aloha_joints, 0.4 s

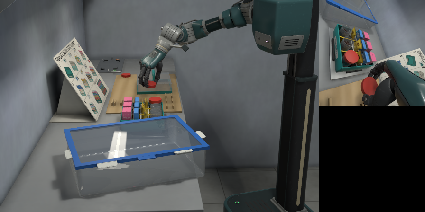R joints 62 38 -66 108 43 -74 30, 576 -55 128, 11 -15 -98, 86 51 2, 43, tips 15 16 124, 24 73 125, 6 75 125, -10 43 56, -22 41 51. Torso joints 685. Base. Camera 1013 1654 644, -25 -91 -33, -96 27 -2
[1.085, 0.668, -1.151, 1.884, 0.743, -1.290, 0.525, 0.45, 0.015, 0.016, 0.124, 0.024, 0.073, 0.125, 0.006, 0.075, 0.125, -0.010, 0.043, 0.056, -0.022, 0.041, 0.051, 0.685, 0.000, 0.000, 0.000]

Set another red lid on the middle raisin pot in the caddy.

[1.167, 0.417, -1.233, 1.722, 0.746, -1.271, 0.433, 0.30, 0.017, 0.035, 0.121, 0.023, 0.064, 0.124, 0.006, 0.065, 0.123, -0.010, 0.043, 0.055, -0.021, 0.041, 0.051, 0.684, 0.000, 0.000, 0.000]
